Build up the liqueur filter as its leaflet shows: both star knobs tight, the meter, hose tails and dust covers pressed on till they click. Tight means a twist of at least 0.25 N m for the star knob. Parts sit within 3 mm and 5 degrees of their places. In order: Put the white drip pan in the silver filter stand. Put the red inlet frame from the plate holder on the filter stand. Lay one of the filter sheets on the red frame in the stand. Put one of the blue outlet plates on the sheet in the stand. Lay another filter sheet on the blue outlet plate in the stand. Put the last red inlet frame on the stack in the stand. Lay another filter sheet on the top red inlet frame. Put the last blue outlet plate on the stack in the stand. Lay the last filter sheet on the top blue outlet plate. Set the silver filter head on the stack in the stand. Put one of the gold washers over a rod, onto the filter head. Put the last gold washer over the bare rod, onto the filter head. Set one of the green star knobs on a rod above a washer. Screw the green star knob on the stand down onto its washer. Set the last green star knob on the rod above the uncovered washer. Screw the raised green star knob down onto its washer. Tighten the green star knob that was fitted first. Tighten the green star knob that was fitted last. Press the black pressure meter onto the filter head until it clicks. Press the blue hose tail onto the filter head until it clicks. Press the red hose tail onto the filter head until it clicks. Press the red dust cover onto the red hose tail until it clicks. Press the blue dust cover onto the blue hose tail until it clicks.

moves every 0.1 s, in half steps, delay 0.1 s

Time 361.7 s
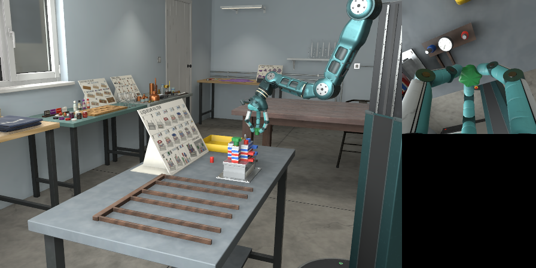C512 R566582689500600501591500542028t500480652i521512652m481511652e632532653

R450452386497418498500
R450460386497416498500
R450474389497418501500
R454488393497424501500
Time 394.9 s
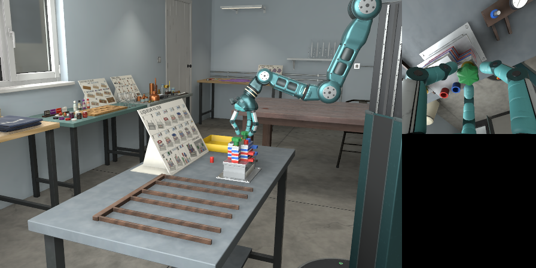C512 R550578649500600500599500513045t500469652i527515652m473516652e631533639

hold
R500498500
R500486500
R500472500
R500468500
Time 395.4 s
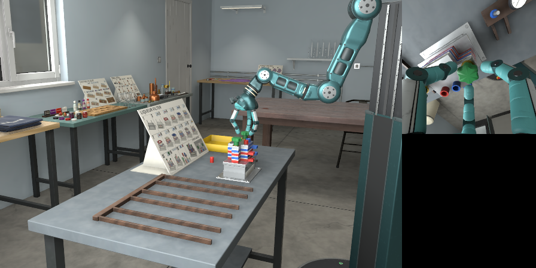C512 R550575649500600500599500513046t500469652i527516652m473516652e630533639

R500474500
R500484500
hold
hold
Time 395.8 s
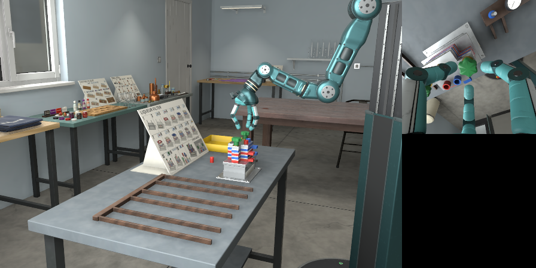C512 R550572649500600500599500513046t500469652i527516652m473516652e629533639

hold
R495500492500486500500t500501500i498499500m502499500
R491500483500470500500t500505499i493496498m507496498
R489500472500452500500t500501500i498499500m502499500
R486500466500436500500i501501501m499500501
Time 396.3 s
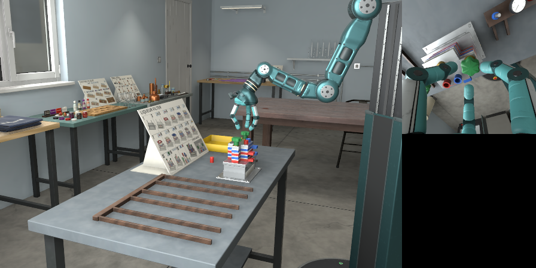C512 R549572647500600500596500527039t500472652i524514652m476514651e627532640

R481500458500422500500t500498501i503502501
R479500453498412499500
R479500450498408499500
R479500450498406499500
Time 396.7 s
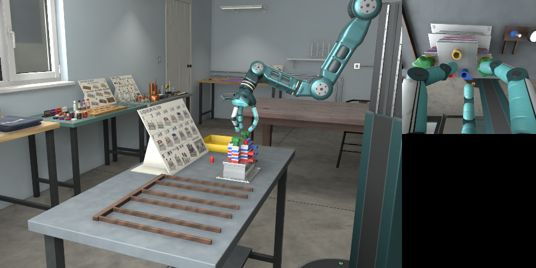C512 R545572639501600501571499570043t500470652i526515652m474515653e621530640

R479500450498406499500
R479500450498408499500
R479498453497414501500
R481500458497422501500
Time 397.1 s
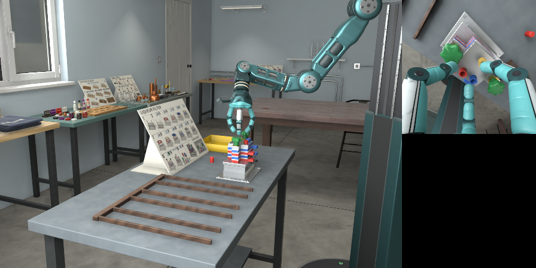C512 R541572628501600501511499599044t500470653i526515652m474515653e608522639

R486508468500438500500
R490516478500456500500
R496528488500478500500
R498532496
